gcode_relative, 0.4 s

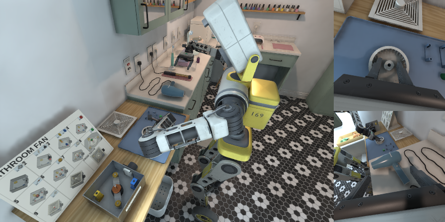R 442 -464 241, 14 81 -57, 98 -17 0, 110. L 460 102 25, 64 0 -76, 0 -100 0, 41. Base. Camera 101 685 773, 29 -71 -64, -93 -38 0

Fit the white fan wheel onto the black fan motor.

T2 G91 G1 X0.0 Y0.0 Z0.0 A0.0 B0.0 C0.0 S0.9
